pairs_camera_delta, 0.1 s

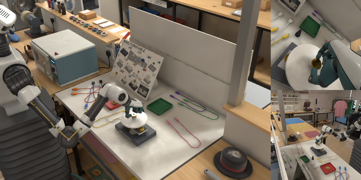R -9 138 1570, 4 84 55, 76 -39 53, 16, tips 17 25 107, 17 67 108, 6 45 63, -10 43 56, -22 42 51. Camera 1955, -5 -83 -55

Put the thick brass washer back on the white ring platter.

position x=+0 y=+4 z=+3 rotation rx=+0.0 ry=+0.1 rz=+0.0 grip=-15 thumb thumb_x=+0 thumb_y=+4 thumb_z=-2 index index_x=+0 index_y=-6 index_z=-2 middle middle_x=+0 middle_y=+0 middle_z=+0 ring ring_x=+0 ring_y=+0 ring_z=+0 little little_x=+0 little_y=+0 little_z=+0
